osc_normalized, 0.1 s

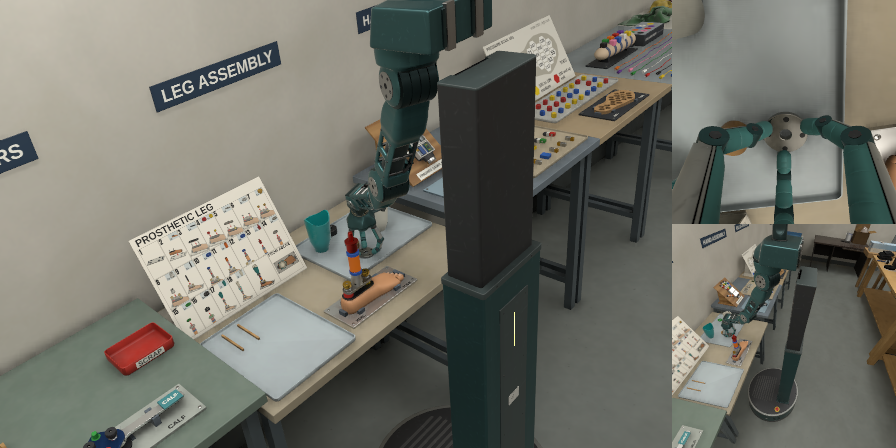R 482 -191 22, 0 0 -100, -75 66 0, 39, tips 0 -24 150, 27 15 151, -24 14 150. Base. Camera -763 990 1119, 66 -57 -50, -70 -70 -14

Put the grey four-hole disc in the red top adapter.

[0.001, 0.003, 0.037, 0.000, 0.000, 0.000, 0.68, 0.000, 0.000, 0.000, 0.000, 0.000, 0.000, 0.000, 0.000, 0.000, 0.000, 0.000, 0.000]
